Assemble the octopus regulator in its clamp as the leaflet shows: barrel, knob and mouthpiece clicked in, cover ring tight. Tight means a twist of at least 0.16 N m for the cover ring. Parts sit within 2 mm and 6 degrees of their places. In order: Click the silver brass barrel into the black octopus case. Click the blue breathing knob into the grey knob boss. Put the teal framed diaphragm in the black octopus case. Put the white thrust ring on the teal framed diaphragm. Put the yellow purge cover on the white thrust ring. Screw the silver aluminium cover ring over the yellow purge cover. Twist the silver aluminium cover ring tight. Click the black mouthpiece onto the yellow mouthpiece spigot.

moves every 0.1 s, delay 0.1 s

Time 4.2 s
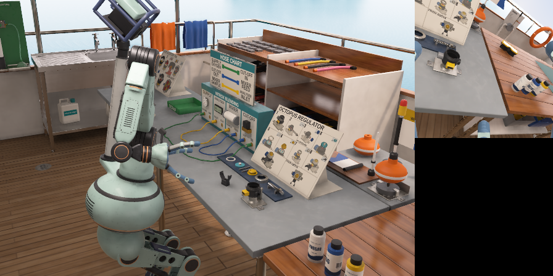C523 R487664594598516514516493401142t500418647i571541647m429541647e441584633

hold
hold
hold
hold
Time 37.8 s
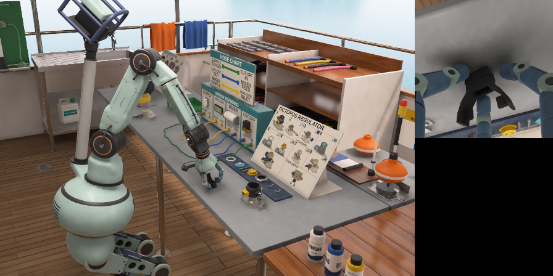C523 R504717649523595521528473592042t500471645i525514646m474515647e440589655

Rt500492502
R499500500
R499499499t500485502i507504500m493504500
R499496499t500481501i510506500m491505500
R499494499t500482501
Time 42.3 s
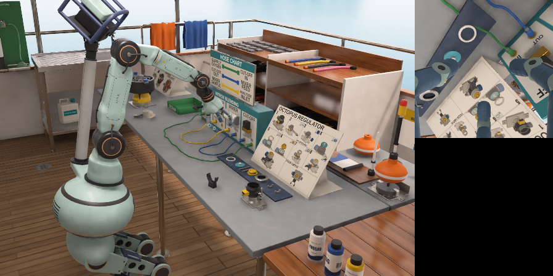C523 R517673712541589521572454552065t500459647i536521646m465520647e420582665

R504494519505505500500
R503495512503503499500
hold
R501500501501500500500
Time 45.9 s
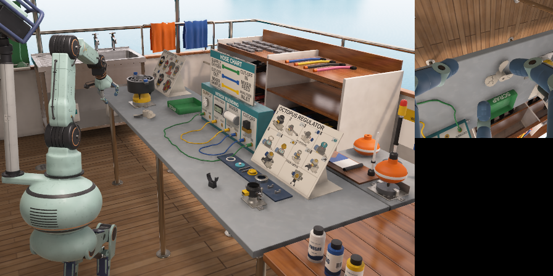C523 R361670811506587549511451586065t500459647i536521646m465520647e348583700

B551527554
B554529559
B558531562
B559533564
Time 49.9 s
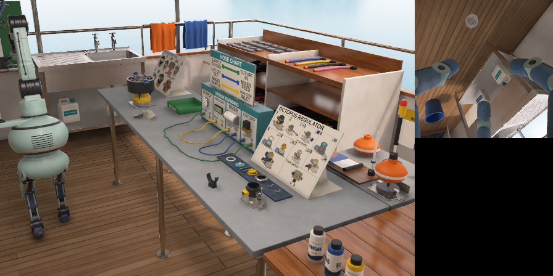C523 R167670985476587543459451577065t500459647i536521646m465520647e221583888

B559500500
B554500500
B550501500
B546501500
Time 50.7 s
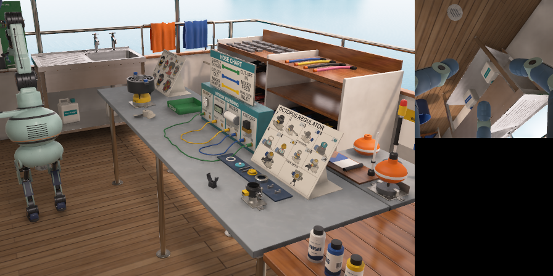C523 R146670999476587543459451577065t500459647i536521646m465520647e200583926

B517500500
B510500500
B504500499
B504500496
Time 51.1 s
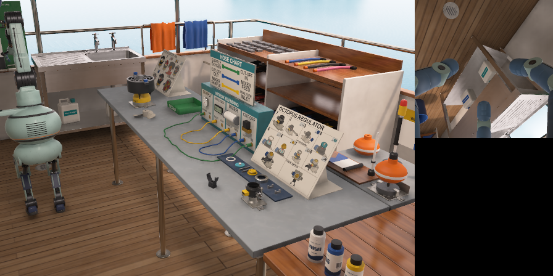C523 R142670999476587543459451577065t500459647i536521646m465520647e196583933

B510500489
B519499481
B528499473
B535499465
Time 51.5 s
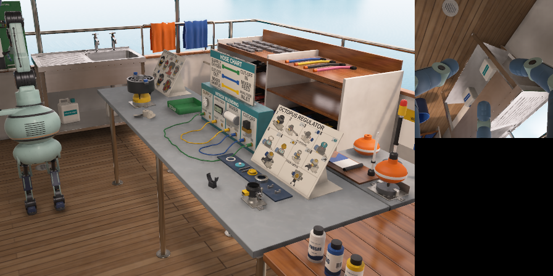C523 R144670999478587544461451578065t500459647i536521646m465520647e195583937

B541499458
B547498452
B553498446
B558497441
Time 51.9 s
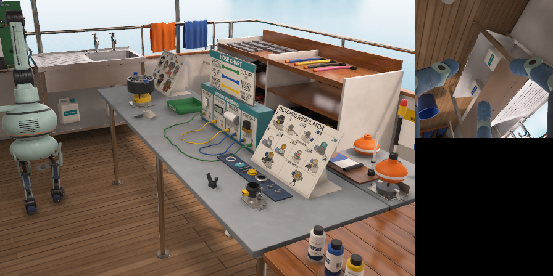C523 R152670999483587546471451582065t500459647i536521646m465520647e190583954

B561496437
B565496433
B568496429
B570496428
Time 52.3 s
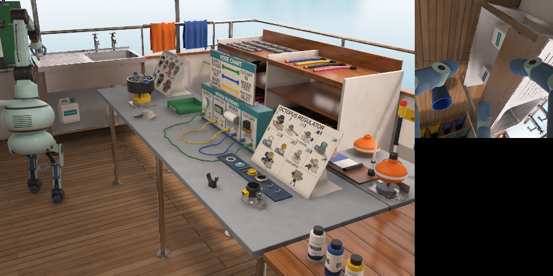C523 R170670999492587549487451586065t500459647i536521646m465520647e188583981

B570495428
B570495428
B569495428
B569496429
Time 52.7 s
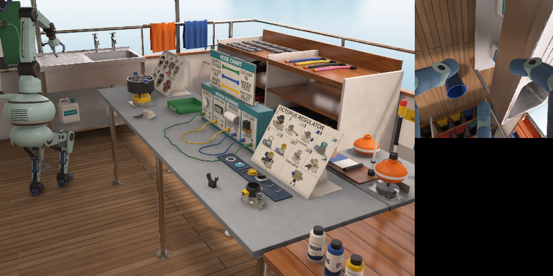C523 R197670999503587549506451587065t500459647i536521646m465520647e191583999

B566496433
B562496437
B557497441
B553498445
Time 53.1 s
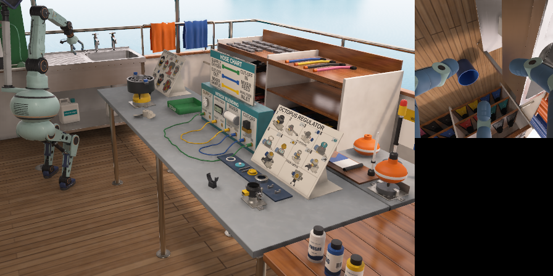C523 R226670999512587547522451584065t500459647i536521646m465520647e200583999

B547498451
B541498457
B535499464
B527499472
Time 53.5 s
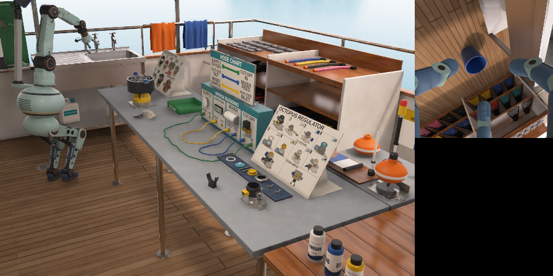C523 R256670999520587545537451579065t500459647i536521646m465520647e210583999

B520500479
B512500487
hold
hold
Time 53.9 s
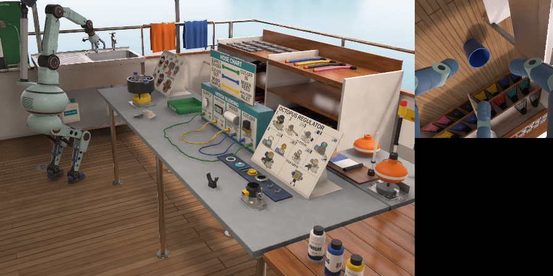C523 R268670999523587543542451576065t500459647i536521646m465520647e216583999

hold
B503500496
B511500487
B522500474
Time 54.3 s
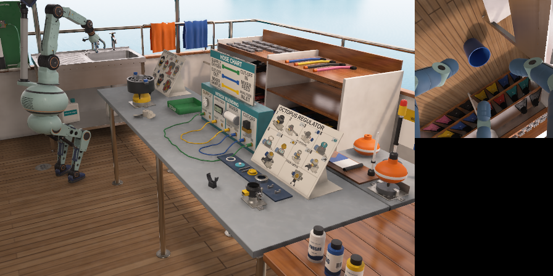C523 R269670999524587543542451576065t500459647i536521646m465520647e216583999

B532499462
B541498450
B549498440
B555497433
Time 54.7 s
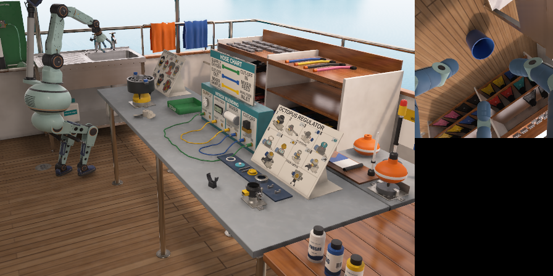C523 R287670999528587540550451571065t500459647i536521646m465520647e224583999

B559496428
B560496426
B560496425
B558497429
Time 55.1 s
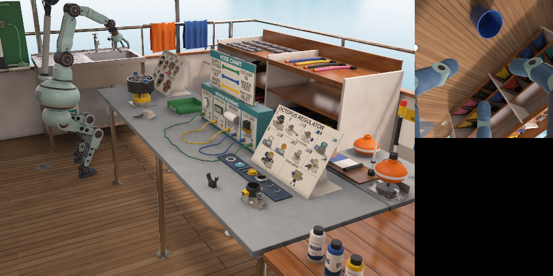C523 R326670999536587533564451559065t500459647i536521646m465520647e244583999

B554497434
B548497441
B539498451
B531499461
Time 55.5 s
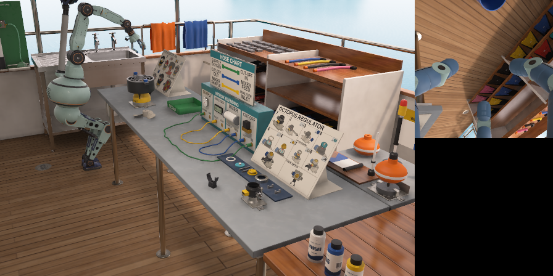C523 R361670999542587525575451545065t500459647i536521646m465520647e266583999

B521500474
B510500488
B504501494
B508505490
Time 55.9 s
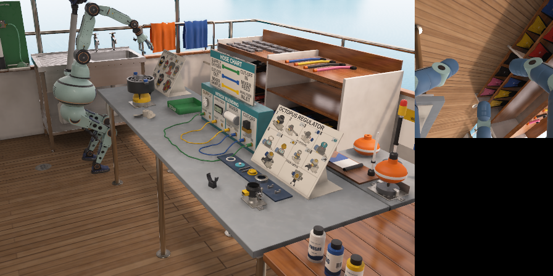C523 R376670999544587522579451538065t500459647i536521646m465520647e276583999

B517509481
B526513470
B534517461
B541520454
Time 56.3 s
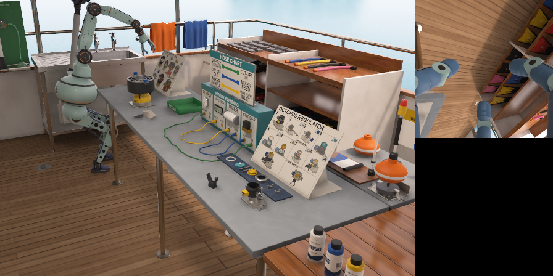C523 R382670999545587519580451534065t500459647i536521646m465520647e280583999

B547523447
B552525441
B556526436
B560528431
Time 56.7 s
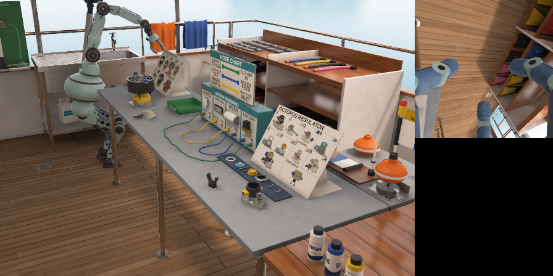C523 R404670999548587512585451521065t500459647i536521646m465520647e296583999

B561528430
B562529429
B562529429
B561528430
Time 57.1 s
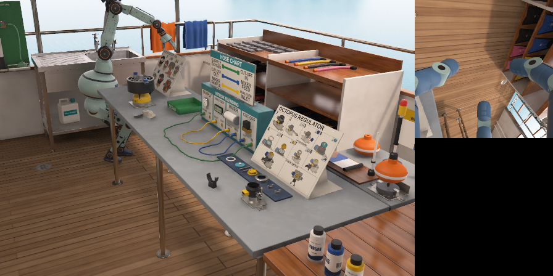C523 R432670999549587502587451502065t500459647i536521646m465520647e321583999

B559527433
B555526437
B549524443
B544521449
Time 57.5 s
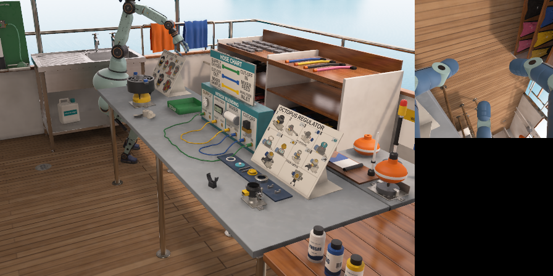C523 R457670999548587492586451484065t500459647i536521646m465520647e347583999

B538518456
B530515465
B522512474
B515508483
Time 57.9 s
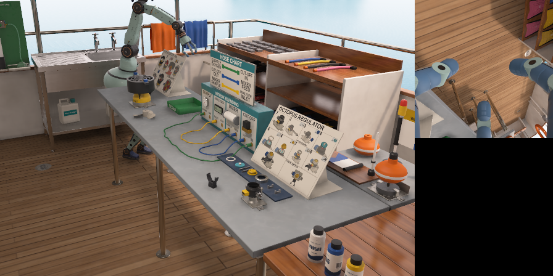C523 R471670999546587485583451473065t500459647i536521646m465520647e364583999

B507504492
hold
hold
hold
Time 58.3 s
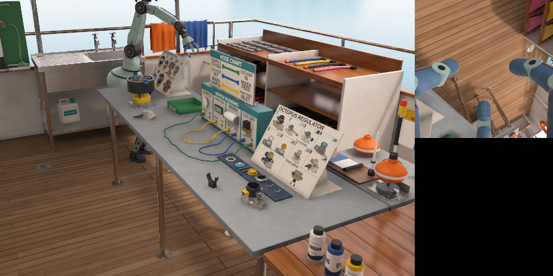C523 R474670999546587484582451470065t500459647i536521646m465520647e369583999

hold
hold
B503501500
B509503500
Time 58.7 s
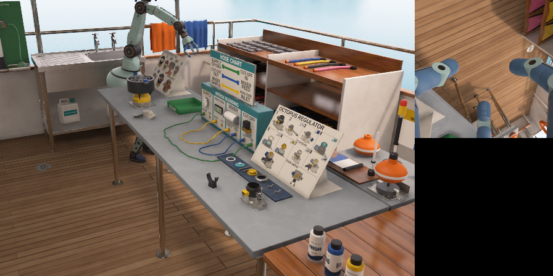C523 R473670999546587484582451470065t500459647i536521646m465520647e368583999

B517507500
B525510500
B532512500
B539515500
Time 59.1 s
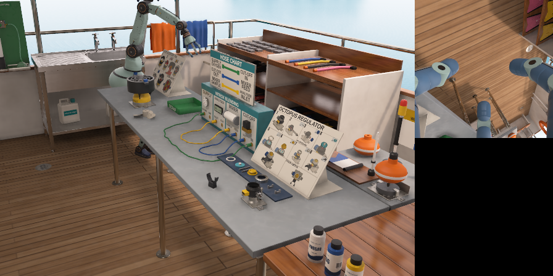C523 R480670999546587484582451470065t500459647i536521646m465520647e376583999

B545517500
B550519500
B555521500
B559523500
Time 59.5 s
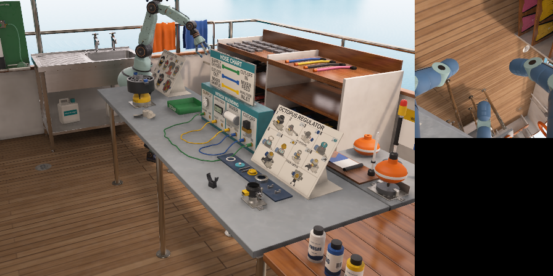C523 R501670999546587484582451470065t500459647i536521646m465520647e396583999

B562524500
B564524500
B566525500
B566525500
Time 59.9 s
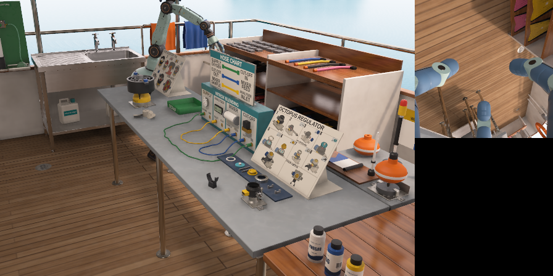C523 R526670999546587484582451470065t500459647i536521646m465520647e425583999

B565525500
B563524500
B561524501
B558522501
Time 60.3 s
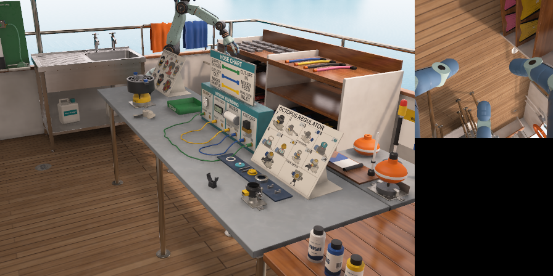C523 R560670999546587484582451470065t500459647i536521646m465520647e455583999

B554521500
B549519500
B543517500
B537514500
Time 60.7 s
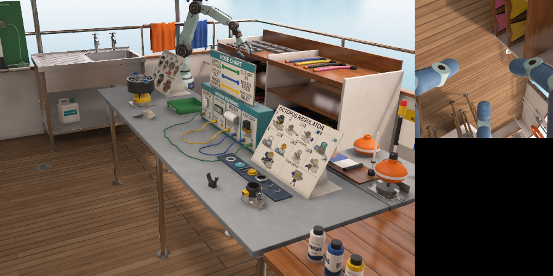C523 R586670999546587484582451470065t500459647i536521646m465520647e481583999

B531511500
B523508500
B515506500
B508503500
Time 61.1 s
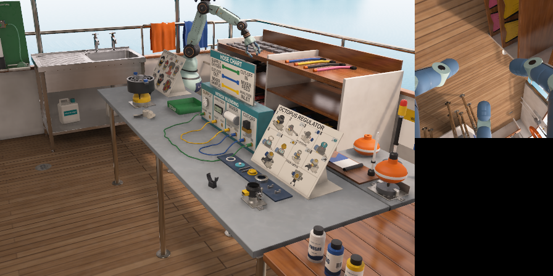C523 R601670999546587484582451470065t500459647i536521646m465520647e496583999

B505501497
B509500491
B518500482
B529500473
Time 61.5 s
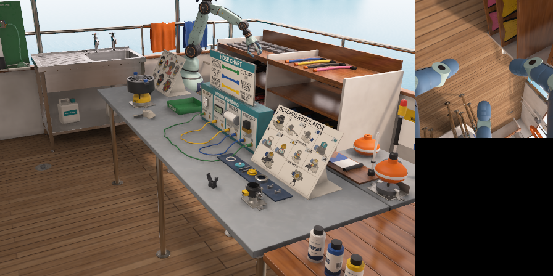C523 R603670999546587483582451470065t500459647i536521646m465520647e499583999

B539500464
B546500457
B553499450
B558498446
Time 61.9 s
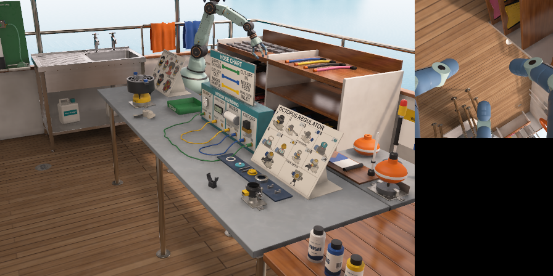C523 R613670999544587478578451461065t500459647i536521646m465520647e513583999

B563498441
B566498437
B568497435
B568497435
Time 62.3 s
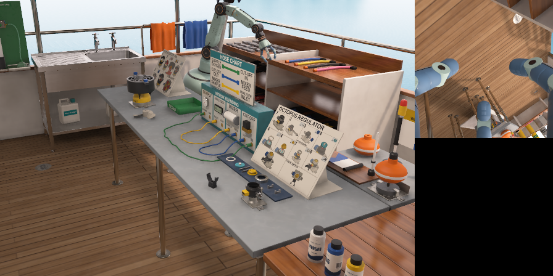C523 R624670999540587471570451448065t500459647i536521646m465520647e534583999

B568497435
B565497438
B563498440
B558498445
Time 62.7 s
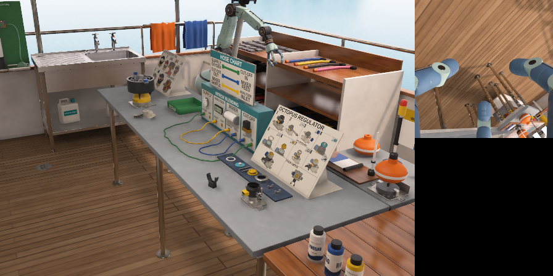C523 R630670999533587464558451435065t500459647i536521646m465520647e554583999

B552499451
B545499457
B537500464
B528500473
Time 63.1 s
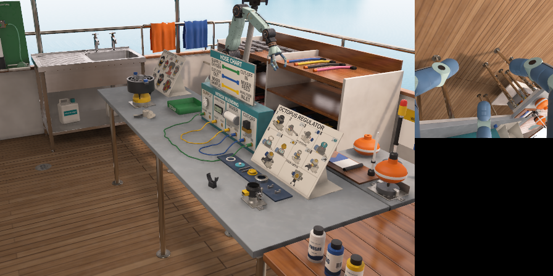C523 R628670989527587459548451427065t500459647i536521646m465520647e566583999

B518500482
B509500491
B504500498
B507500501
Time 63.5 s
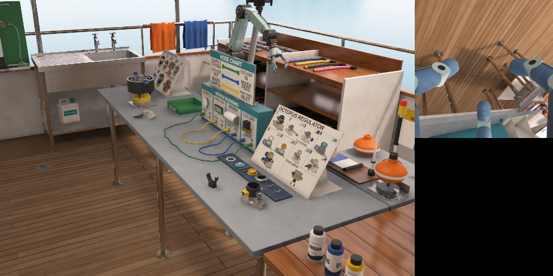C523 R626670977525587458543451424065t500459647i536521646m465520647e570583999

B515499501
B525498500
B533498500
B539497500
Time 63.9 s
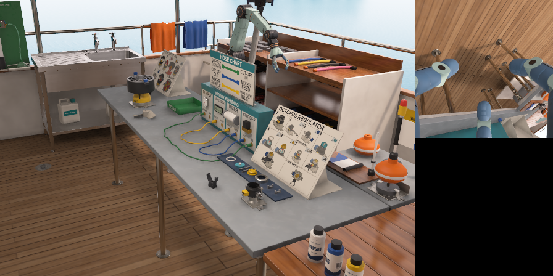C523 R628670974525587457543451424065t500459647i536521646m465520647e572583999

B545497501
B551496501
B556496501
B561496501
